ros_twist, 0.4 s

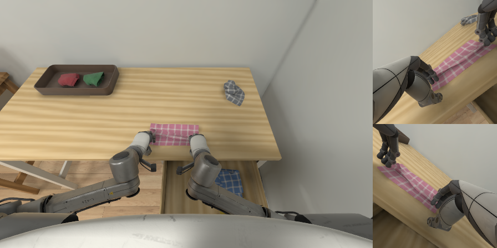R 435 -32 857, 24 2 -97, 97 8 24, 33, tips 15 26 134, 25 75 135, 6 75 136, -11 76 132. L 447 164 859, 25 -3 -97, -96 11 -25, 32, tips 15 -26 134, 24 -75 135, 7 -75 135, -11 -76 131. Base. Head 0 56. Camera 124 1 1519, 56 0 -83, 0 -100 0

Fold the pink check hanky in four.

right_twist: {linear: {x: 0.075, y: -0.007, z: 0.056}, angular: {x: -0.03, y: 0.20, z: 0.00}}
right_gripper: {position: 0.032}
right_thumb: {thumb_x: 0.000, thumb_y: 0.000, thumb_z: 0.000}
right_index: {index_x: 0.000, index_y: -0.003, index_z: 0.000}
right_middle: {middle_x: 0.000, middle_y: 0.000, middle_z: 0.000}
right_ring: {ring_x: 0.000, ring_y: 0.000, ring_z: 0.000}
left_twist: {linear: {x: 0.072, y: -0.006, z: 0.056}, angular: {x: 0.02, y: 0.21, z: 0.00}}
left_gripper: {position: 0.029}
left_thumb: {thumb_x: 0.001, thumb_y: -0.012, thumb_z: -0.002}
left_index: {index_x: 0.001, index_y: 0.005, index_z: -0.001}
left_middle: {middle_x: 0.000, middle_y: 0.005, middle_z: 0.000}
left_ring: {ring_x: 0.000, ring_y: 0.003, ring_z: 0.000}
cmd_vel: {linear: {x: 0.000, y: 0.000}, angular: {z: 0.000}}
head: {pan: 0.00, tilt: 0.00}
